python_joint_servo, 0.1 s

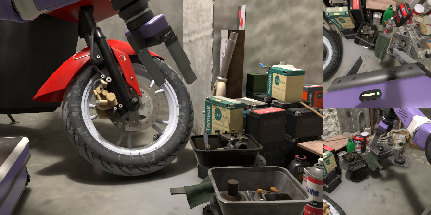R joints -4 3 28 102 14 -78 129, 801 -133 427, 50 6 -87, 41 -90 17, 110. Torso joints 167. Camera 653 -882 543, 15 96 -23, 99 -16 -1
arm.servo_j([-0.076, 0.046, 0.489, 1.781, 0.246, -1.368, 2.256])
arm.gripper.move(0.110)
torso.move(0.167)

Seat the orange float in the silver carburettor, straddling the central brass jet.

arm.servo_j([0.110, 0.079, 0.355, 1.752, 0.237, -1.346, 2.403])
